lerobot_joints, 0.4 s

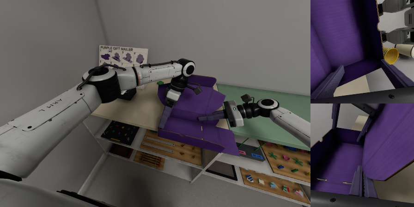R joints 64 40 -70 62 131 -69 -85, 567 -122 906, 1 86 -51, 100 -2 0, 2. L joints 89 2 -91 52 96 -108 -46, 487 61 926, -30 19 -93, -94 10 33, 105. Torso joints 360. Base. Head 15 42. Camera 150 22 1336, 72 19 -67, 26 -97 0
{"right_j1.pos": 64.2, "right_j2.pos": 39.9, "right_j3.pos": -70.4, "right_j4.pos": 61.9, "right_j5.pos": 131.3, "right_j6.pos": -68.7, "right_j7.pos": -85.1, "right_grip.pos": 2, "left_j1.pos": 88.6, "left_j2.pos": 1.8, "left_j3.pos": -90.9, "left_j4.pos": 52.4, "left_j5.pos": 96.5, "left_j6.pos": -108.2, "left_j7.pos": -46.2, "left_grip.pos": 82, "t1.pos": 359.7, "forward.pos": 0.0, "left.pos": 0.0, "turn_left.pos": 0.0, "pan.pos": 15.0, "tilt.pos": 41.9}

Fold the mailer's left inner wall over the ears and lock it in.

{"right_j1.pos": 64.2, "right_j2.pos": 39.9, "right_j3.pos": -70.5, "right_j4.pos": 61.8, "right_j5.pos": 131.0, "right_j6.pos": -68.4, "right_j7.pos": -85.3, "right_grip.pos": 0, "left_j1.pos": 85.9, "left_j2.pos": 15.3, "left_j3.pos": -83.7, "left_j4.pos": 76.7, "left_j5.pos": 99.2, "left_j6.pos": -99.0, "left_j7.pos": -30.0, "left_grip.pos": 82, "t1.pos": 360.0, "forward.pos": 0.1, "left.pos": -0.1, "turn_left.pos": 0.0, "pan.pos": 14.9, "tilt.pos": 41.9}
